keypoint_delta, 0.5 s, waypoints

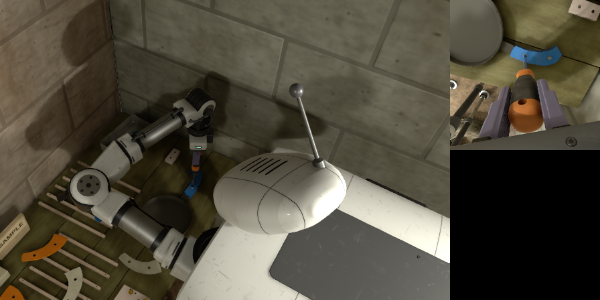R 5 1052 874, -2 100 0, -7 -1 100, 30. Base. Camera 1237, 7 76 65, 100 -9 0

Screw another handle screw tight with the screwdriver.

R497502498461499533541501470 B500500500
